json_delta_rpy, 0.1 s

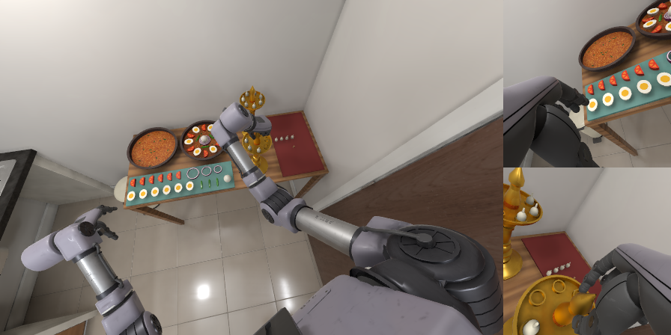R 560 -310 1143, 0 -2 -100, 5 -100 2, 17, tips 13 24 124, 22 67 125, 5 44 66, -12 41 58, -27 39 53. L 584 361 1063, -7 -3 -100, -99 11 7, 96, tips 15 12 123, 26 -105 124, 5 -106 125, -16 -106 122, -40 -102 103. Base. Camera 210 -35 1744, 35 -24 -90, -57 -82 0

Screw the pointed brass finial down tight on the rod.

{"right": {"position": {"x": 0.2, "y": -0.7, "z": 0.1}, "rotation": {"roll": 0.0, "pitch": 0.0, "yaw": 12.2}, "grip": 0.18, "middle": {"middle_x": 0.0, "middle_y": -0.1, "middle_z": 2.3}, "ring": {"ring_x": 0.1, "ring_y": -0.6, "ring_z": 2.1}, "little": {"little_x": 0.1, "little_y": -0.5, "little_z": 1.4}}}
